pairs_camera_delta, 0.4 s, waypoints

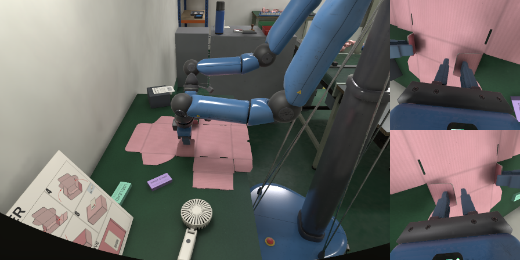R -19 -54 1124, -2 99 17, -8 16 -98, 29. L -32 33 996, 4 52 85, -7 85 -52, 30. Base. Camera 648, -1 -83 -56

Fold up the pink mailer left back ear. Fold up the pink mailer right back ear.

R: position x=-1 y=+42 z=+8 rotation rx=+0.4 ry=-0.1 rz=+0.1 | L: position x=+1 y=+23 z=+37 rotation rx=-0.5 ry=-0.1 rz=+0.2 | base forward=+0 left=+0 turn_left=+0.0
